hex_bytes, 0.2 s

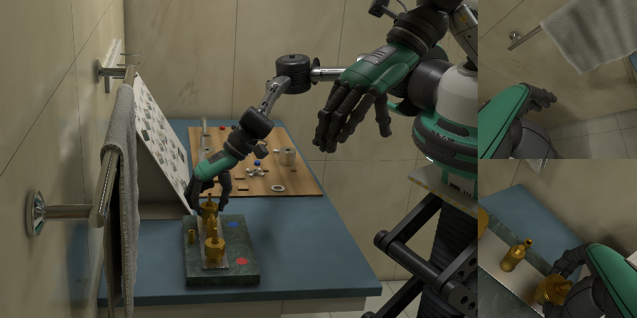R -36 594 1094, 0 100 0, -97 0 -26, 35, tips 14 23 124, 24 72 126, 7 73 125, -10 43 55, -22 42 50. L 182 268 734, 1 100 0, 89 0 45, 96, tips 15 12 123, 21 -106 124, 4 -106 125, -13 -107 122, -28 -104 102. Base. Camera 669, 2 39 92, 100 -5 0

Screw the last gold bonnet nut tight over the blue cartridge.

7F880580180A7F8D2FCD080D7F57FF800800800800800800800800800800800800800800800800800800000800800800800800800800800800800800800800800800800800800
